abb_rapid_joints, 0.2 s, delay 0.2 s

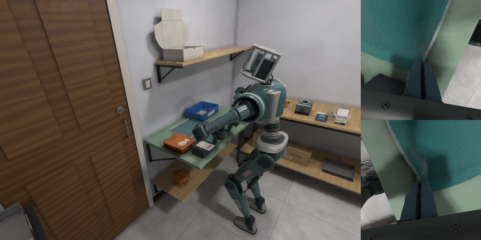R joints 72 24 -108 131 45 -88 23, 286 -56 38, 27 1 -96, 96 0 27, 3. L joints 61 57 -101 142 36 -82 1, 286 188 33, 27 1 -96, -96 1 -27, 3. Torso joints 389. Base. Camera -296 1209 806, 60 -67 -43, -76 -64 -7
T_ROB_R: MoveAbsJ [71.6,24.3,-108.4,131.2,45.5,-88.1,22.9], vmax, fine, tool0;
T_ROB_R: g_MoveTo 3.5;
T_ROB_L: MoveAbsJ [60.7,57.4,-101.2,141.6,35.9,-82.0,0.6], vmax, fine, tool0;
T_ROB_L: g_MoveTo 3.1;
Set_torso [389.4];
Set_base [0.0,0.0,0.0];

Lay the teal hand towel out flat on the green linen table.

T_ROB_R: MoveAbsJ [70.3,23.4,-109.8,131.2,43.1,-88.8,24.3], vmax, fine, tool0;
T_ROB_R: g_MoveTo 0.2;
T_ROB_L: MoveAbsJ [59.0,57.4,-102.4,141.7,32.9,-81.7,1.6], vmax, fine, tool0;
T_ROB_L: g_MoveTo 0.0;
Set_base [0.0,-0.1,0.0];
